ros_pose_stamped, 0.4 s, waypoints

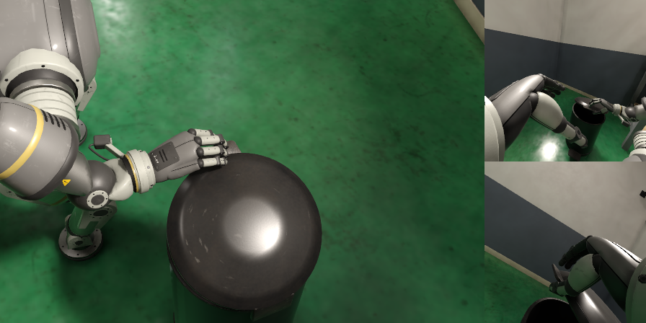R 413 -299 460, 72 24 -65, 67 -1 74, 32, tips 13 10 105, 18 53 106, 3 56 105, -10 54 102, -23 58 92. L 406 45 679, -35 -73 -58, -81 55 -21, 81, tips 13 10 103, 18 -89 104, 3 -89 105, -11 -90 102, -24 -88 86. Camera 272 -863 1236, 19 55 -81, 97 -25 5
right_pose: {position: {x: 0.4125, y: -0.2987, z: 0.4598}, orientation: {x: 0.608, y: 0.674, z: 0.365, w: 0.208}}
right_gripper: {position: 0.0316}
right_thumb: {thumb_x: 0.0133, thumb_y: 0.0101, thumb_z: 0.1046}
right_index: {index_x: 0.0176, index_y: 0.0528, index_z: 0.1055}
right_middle: {middle_x: 0.0035, middle_y: 0.0559, middle_z: 0.1049}
right_ring: {ring_x: -0.0104, ring_y: 0.0536, ring_z: 0.1023}
right_little: {little_x: -0.0234, little_y: 0.0577, little_z: 0.0920}
left_pose: {position: {x: 0.4060, y: 0.0454, z: 0.6790}, orientation: {x: 0.372, y: -0.808, z: 0.292, w: 0.351}}
left_gripper: {position: 0.0806}
left_thumb: {thumb_x: 0.0126, thumb_y: 0.0103, thumb_z: 0.1033}
left_index: {index_x: 0.0178, index_y: -0.0890, index_z: 0.1043}
left_middle: {middle_x: 0.0033, middle_y: -0.0895, middle_z: 0.1053}
left_ring: {ring_x: -0.0106, ring_y: -0.0901, ring_z: 0.1021}
left_little: {little_x: -0.0236, little_y: -0.0879, little_z: 0.0857}

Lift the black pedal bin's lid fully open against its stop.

right_pose: {position: {x: 0.4145, y: -0.3303, z: 0.5098}, orientation: {x: 0.696, y: 0.573, z: 0.392, w: 0.184}}
right_gripper: {position: 0.0230}
right_thumb: {thumb_x: 0.0124, thumb_y: 0.0120, thumb_z: 0.1045}
right_index: {index_x: 0.0176, index_y: 0.0431, index_z: 0.1056}
right_middle: {middle_x: 0.0035, middle_y: 0.0494, middle_z: 0.1059}
right_ring: {ring_x: -0.0104, ring_y: 0.0445, ring_z: 0.1024}
right_little: {little_x: -0.0235, little_y: 0.0485, little_z: 0.0920}
left_pose: {position: {x: 0.4050, y: 0.0454, z: 0.6796}, orientation: {x: 0.374, y: -0.808, z: 0.292, w: 0.351}}
